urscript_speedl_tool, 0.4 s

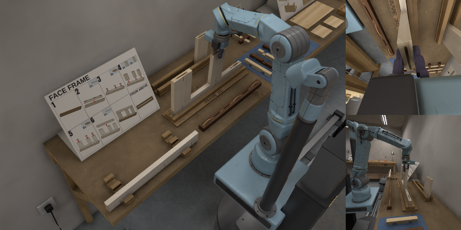R 199 939 1142, 0 100 0, -69 0 72, 18. Base. Camera 1158, 0 76 65, 100 0 0

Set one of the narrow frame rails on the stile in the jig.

speedl(in_tool([0.000, 0.000, 0.000, 0.00, 0.00, 0.00]), a=5)
rq_move(138)
set_base([0.000, 0.000, 0.000])
